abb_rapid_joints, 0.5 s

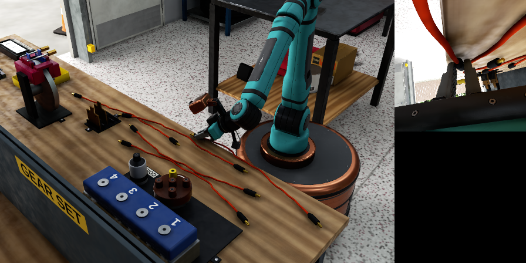R joints -36 0 127 -59 65 119, 585 167 18, 50 -60 -63, 77 64 0, 14. Camera 1065 1336 929, -30 -76 -58, -93 38 -1
MoveAbsJ [-36.0,-0.1,127.1,-58.7,65.2,119.0], vmax, fine, tool0;
g_MoveTo 13.9;

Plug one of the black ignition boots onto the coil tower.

MoveAbsJ [-35.7,-0.9,126.1,-57.8,66.0,117.6], vmax, fine, tool0;
g_MoveTo 0.2;
